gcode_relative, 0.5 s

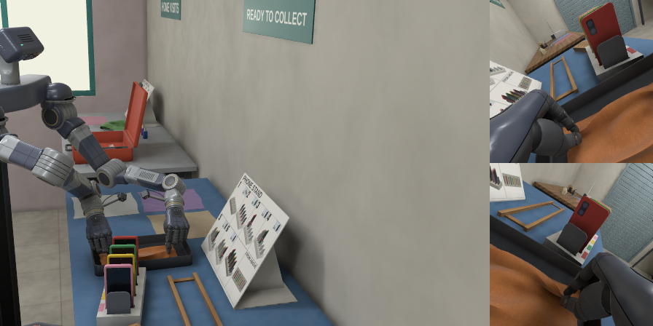R 458 -175 31, 27 -13 -95, 50 -83 26, 0, tips 16 38 125, 17 51 126, 6 45 63, -10 43 56, -22 42 51. L 620 -78 33, -1 -31 -95, -49 83 -26, 0, tips 16 -38 125, 17 -51 126, 6 -45 63, -10 -43 56, -22 -42 51. Base. Camera 1176 -1644 820, -19 94 -28, 98 21 4

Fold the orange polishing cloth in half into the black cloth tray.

T1 G91 G1 X2.7 Y-4.3 Z9.8 A-2.8 B-2.0 C0.1 S0.2
T2 G91 G1 X3.2 Y-4.6 Z9.6 A-2.9 B-1.4 C0.0 S0.0
